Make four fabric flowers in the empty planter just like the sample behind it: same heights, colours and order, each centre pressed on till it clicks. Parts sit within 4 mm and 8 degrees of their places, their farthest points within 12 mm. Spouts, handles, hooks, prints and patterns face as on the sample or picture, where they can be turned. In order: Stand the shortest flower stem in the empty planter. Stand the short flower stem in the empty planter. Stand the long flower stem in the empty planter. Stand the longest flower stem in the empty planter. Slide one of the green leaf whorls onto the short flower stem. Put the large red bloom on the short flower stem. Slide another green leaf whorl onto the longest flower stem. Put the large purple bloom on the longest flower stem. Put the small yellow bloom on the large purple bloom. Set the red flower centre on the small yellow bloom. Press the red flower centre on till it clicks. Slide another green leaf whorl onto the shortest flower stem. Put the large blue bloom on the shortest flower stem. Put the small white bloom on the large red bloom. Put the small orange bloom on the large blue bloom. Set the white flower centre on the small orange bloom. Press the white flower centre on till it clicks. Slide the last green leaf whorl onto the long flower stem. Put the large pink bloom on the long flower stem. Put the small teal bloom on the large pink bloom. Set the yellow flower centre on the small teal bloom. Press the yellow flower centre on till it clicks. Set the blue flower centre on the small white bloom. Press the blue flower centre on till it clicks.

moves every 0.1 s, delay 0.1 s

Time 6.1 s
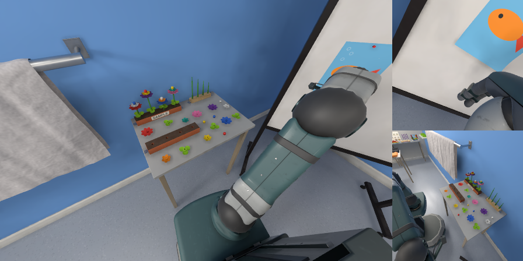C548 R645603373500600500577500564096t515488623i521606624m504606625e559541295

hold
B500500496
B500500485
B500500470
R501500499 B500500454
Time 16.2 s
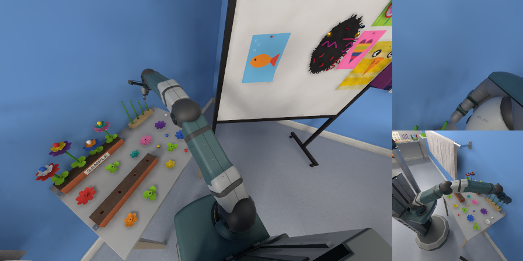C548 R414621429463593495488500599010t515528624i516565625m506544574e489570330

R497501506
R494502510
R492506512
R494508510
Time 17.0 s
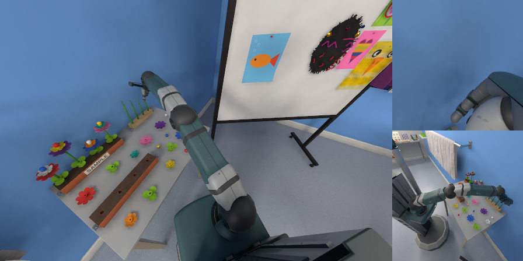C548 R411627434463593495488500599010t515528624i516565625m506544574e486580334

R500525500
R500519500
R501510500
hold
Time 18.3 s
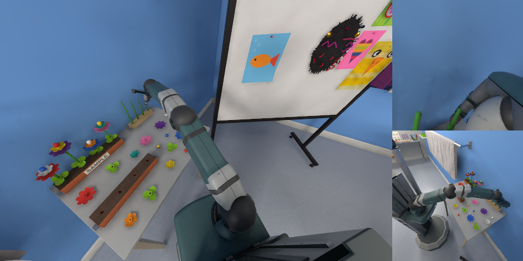C548 R411636434463593495488500599002t516535624i516561625m506544574e486581334

Rt499504500
Ri500496500
Rt500502499i500498499
Rt501507497i501493497m500500498
Rt502512495i502489495m500500497
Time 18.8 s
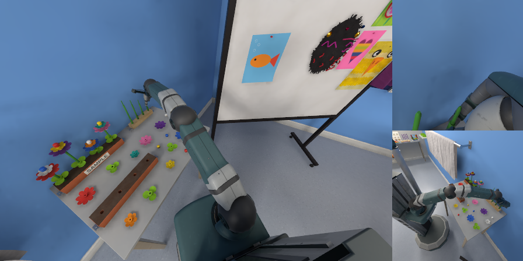C548 R411636434463593495488500599000t515538625i516558626m506544574e486581335

R500499500i502489496m500500497
R500491500m500500497
R500484499t501511496m500500497
R500480497m500500497
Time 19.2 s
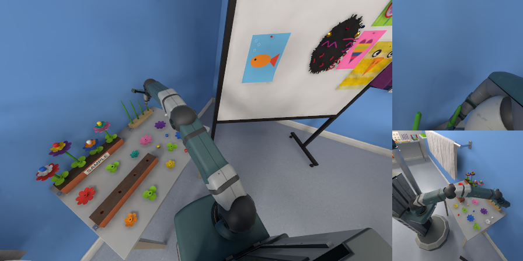C548 R411635434463593495488500599000t516539624i516557625m506544571e486581334

R501482491m500500497
R503485477500498500500
R506489461500497500500m500500497
R508493449500497500500
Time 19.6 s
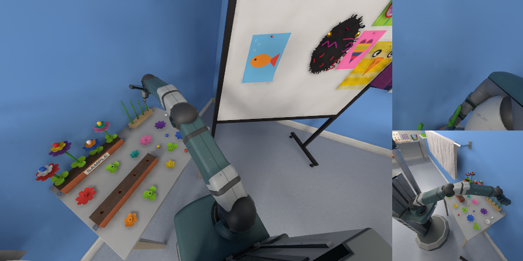C548 R412628430463593495487500599000t516539624i516557625m506544568e488574331

R508495444500496500500
R507496442500495500500m500500497
R508497442499495499500
R507498442499495499500
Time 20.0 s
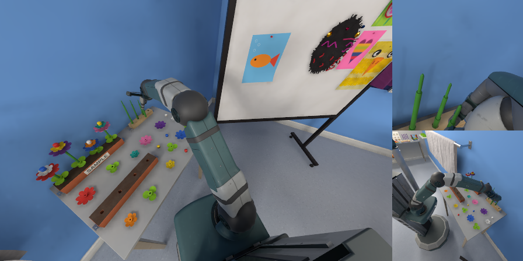C548 R415625408462592494482499598000t516539624i516557625m506544565e494554316

R507498442499495499500
R507497442499494499500
R507497441499494499500
R507498441499494500500
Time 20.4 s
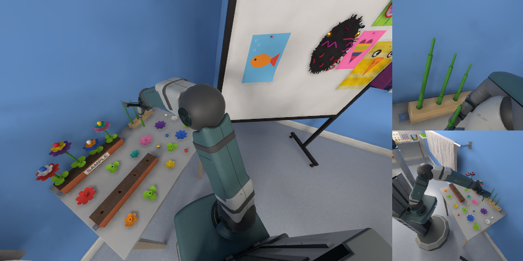C548 R418624385463593491475499597000t516539624i516557625m507544563e501542301

R506498442499493500500
R506498442499493499500
R506498442499492499500
R506498441499492499500
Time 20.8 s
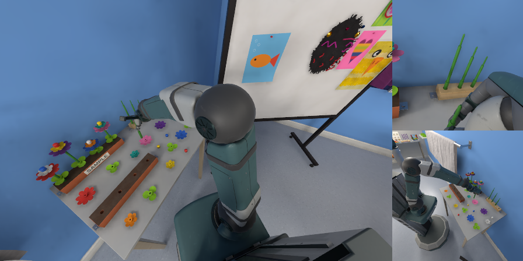C548 R422623361464593488466499594000t516539624i516557625m507544563e510535288

R506498441499491500500
R505499441499490500500
R505499441499490499500
R505500442499489499500
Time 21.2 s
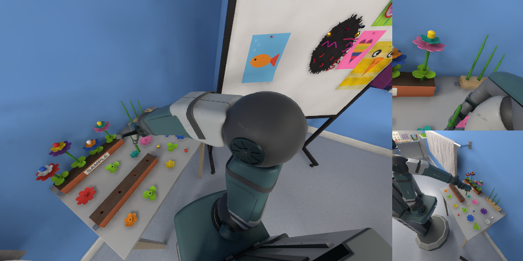C548 R425623338466593484455499589000t516539624i516557625m507544563e520532276

R504500445499490500500
R503501457499491500500
R501502471499494500500
R499502484
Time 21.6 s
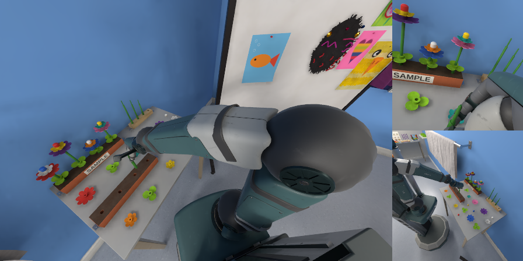C548 R428623318469593480443499582000t516539624i516557625m507544563e530531269

hold
hold
hold
hold
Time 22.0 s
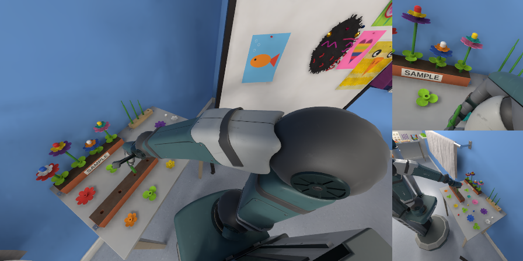C548 R428623313469593478441500581000t516539624i516557625m507544563e531531268

hold
R498503499501498501500
R496506497502497502500
R496508496503497502500
R498508497502498502500
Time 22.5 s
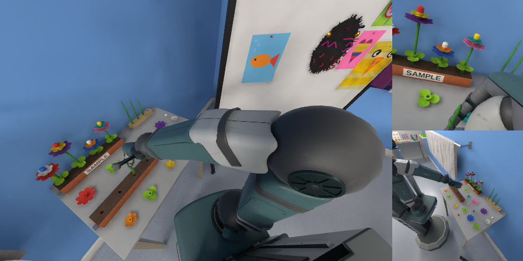C548 R427624313469593479440498580000t516539624i516557625m507544563e530531269

R499507498502499502500
R500506499
R500507499
R500509500
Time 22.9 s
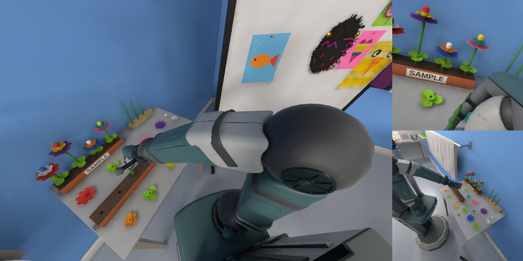C548 R426627312467592481438494578000t516539624i516557625m507544563e529531270

R500512500
R500514500500500500500
R500514500
R500513500
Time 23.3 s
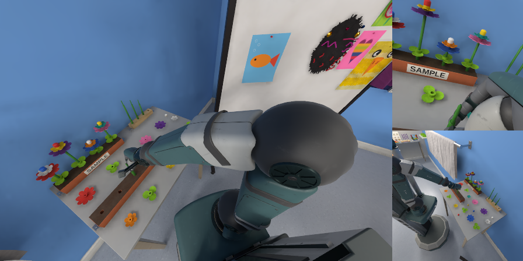C548 R426632312467592480438494578000t516539624i516557625m507544563e526531271

R500507500
hold
hold
hold
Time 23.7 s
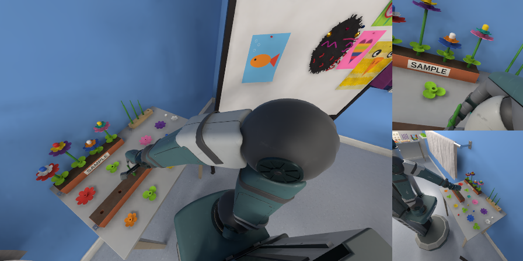C548 R426635312467592480438494578000t516539623i516557625m507544563e524531272

Rt501505498i501494498
Rt499500500i500499500
Rt500498500i500502500
Rt500496500i500505500
Rt500492500i499507500m500500502
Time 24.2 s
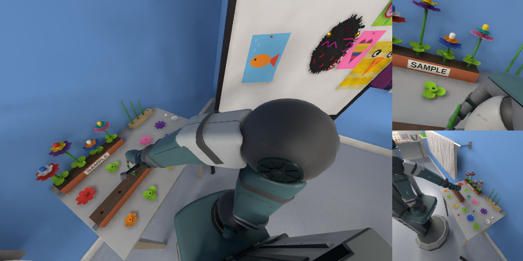C548 R426635312467592480438494578000t515537624i516559625m507544563e524532272

Rt500492500i499507500m500497504
Ri499504500m500499507
Rm500500505
R501496501t500499501m500500503
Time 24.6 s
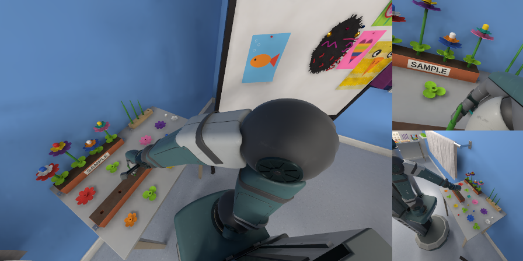C548 R426635312467592480438495578009t515529624i515566625m507542568e524532272

R503491503500501500500t500499501m500500502
R506488512500504500500m500500502
R509490528500508500500m500500502
R509492543500511500500m500500502
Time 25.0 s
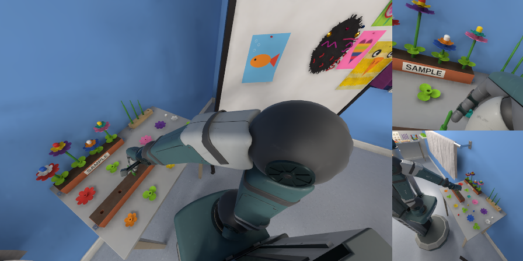C548 R428632315466592481441494581011t515528625i515566625m507542571e526531271

R506493554500512499500m500500502
R502492559500512499500
R499492561500512499500
R496491561500511500500m499501501
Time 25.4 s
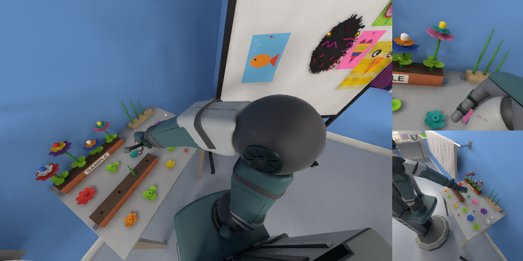C548 R429629336464592486455496589011t515528625i515566625m507542573e522532275

R494490561500510500500
R492490561499508499500m500501501
R490490561499508499500m500501501
R489489560500507500500
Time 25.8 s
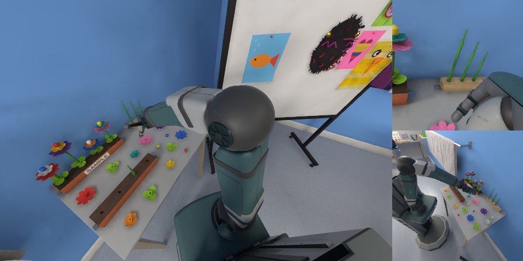C548 R425625360464593489466498594011t515528625i515566625m506543574e513534284

R488489559500506500500
R487488559500506500500
R485488559499505500500
R484488558500505500500
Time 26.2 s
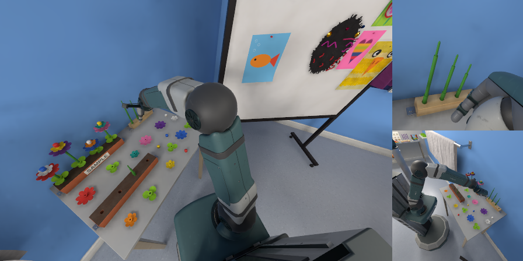C548 R420620384463593491475499597011t515528625i515566625m506544574e505540297

R483488557500504500500
R483490556500504500500
R482491555500503500500
R484494547500503501500
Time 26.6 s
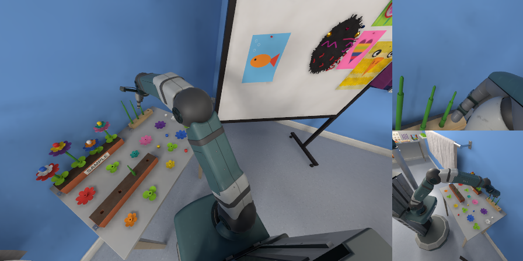C548 R413615407464593492480501598011t515528625i515566625m506544574e495551312

R488498534
R493500519501501501500
R497500508
hold
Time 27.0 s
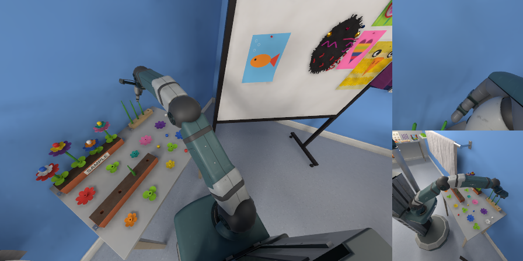C548 R408615419463593493482500598011t515528625i515566625m506544574e489564323

hold
hold
R497501504
R494502508
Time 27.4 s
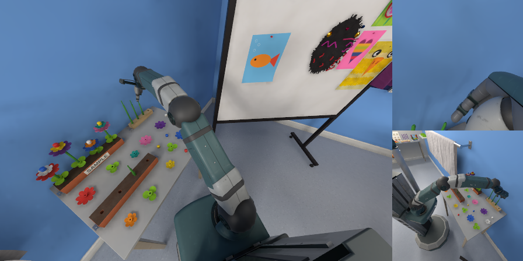C548 R408615419463593493482500598011t515528625i515566625m506544574e489564324

R492506509
R493508508
R496511505
R499516502
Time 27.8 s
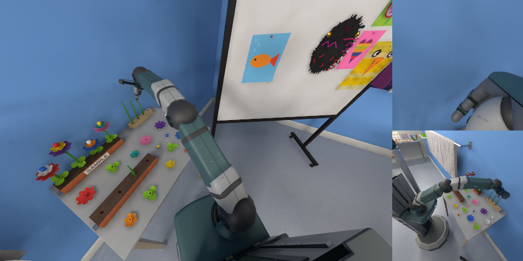C548 R405617423463593493482500598011t515528625i515566625m506544574e486570327

R500522500
R500525500
R500525500
R500519500
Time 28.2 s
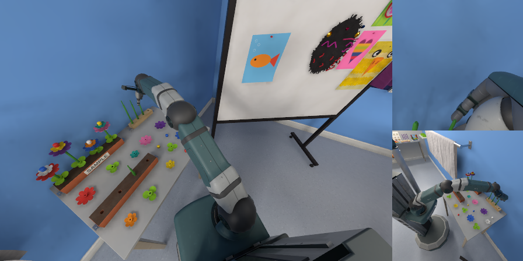C548 R405626423463593493482500598011t515528625i515566625m506544574e486571328

R501510500
hold
hold
hold
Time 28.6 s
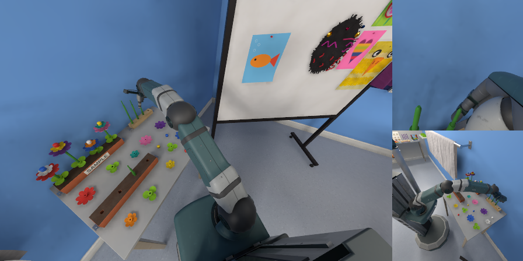C548 R405630423463593493482500598011t515528625i515566625m506544574e485572328

Rt500506500i500497501
hold
Rt500506500i500496500
Rt500505500i501493500
Rt500505500i501493500
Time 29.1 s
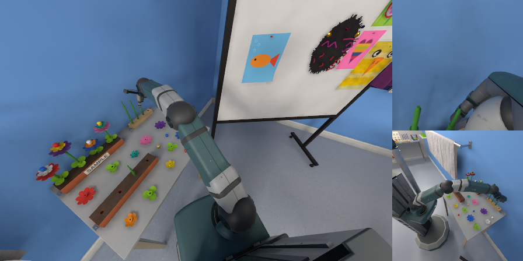C548 R405630423463593493482500598005t515533625i515563626m506544574e486572328

Rt500505500
Rt500505500i501493500
Rt500503499i500495499
Rt500508497i501491496m500500498
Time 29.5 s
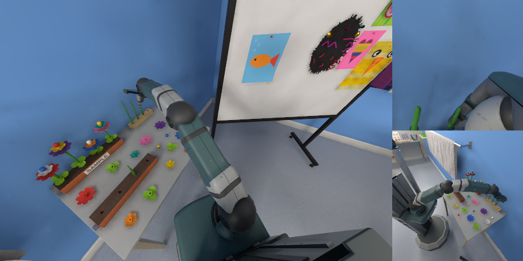C548 R405630423463593493482500598000t515537625i516558627m506544574e485572328

Rt501513495i502486494m500500497
R500499500t501515494m500500497
R500492500t502516495i503485495m500500497
R500484499t501515495m500500497
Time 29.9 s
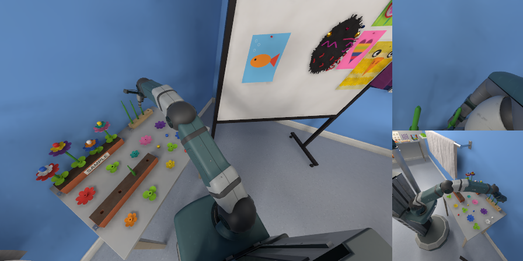C548 R405630423463593493482500598000t515538624i516556626m506544572e486572328

R500480496m500500497
R501481491500499500500i502484494m500500497
R502486476500498500500
R503490460500496500500t502514495m500500497
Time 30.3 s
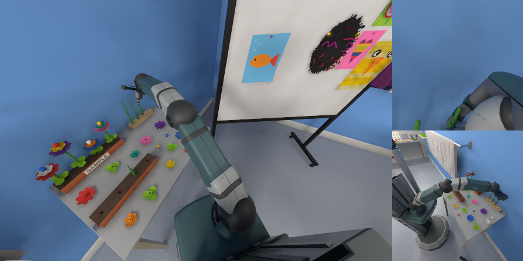C548 R405623421463593493482500598000t515539624i518556627m506544568e486569326

R504493448500495500500
R504494443500495500500t503514495m500500497
R503496442499494500500
R503496441499494499500
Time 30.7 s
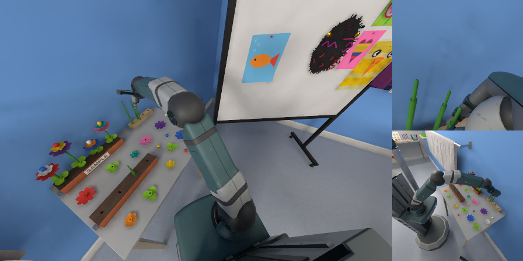C548 R407620402463593492476499597000t515539624i518556626m506544565e492553313

R502497442499493499500i501485494m500501498
R501497441499493499500
R500497441499493500500
R500497441499492500500
